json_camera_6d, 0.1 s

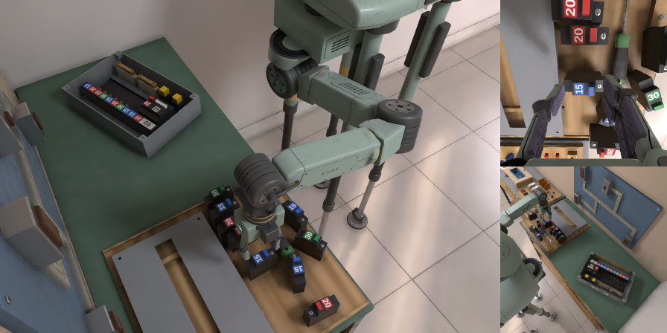R 18 170 879, 1 60 80, 86 -42 30, 54. Base. Camera 923, -1 -60 -80
{"arm": {"position": [0.018, 0.170, 0.879], "rotation": [-0.518, -0.680, 0.519, 0.855, -0.419, 0.305], "gripper": 0.054}, "base": [0.000, 0.000, 0.000]}

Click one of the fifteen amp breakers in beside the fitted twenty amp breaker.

{"arm": {"position": [0.018, 0.172, 0.883], "rotation": [-0.518, -0.679, 0.520, 0.855, -0.419, 0.306], "gripper": 0.054}, "base": [0.000, 0.000, 0.000]}
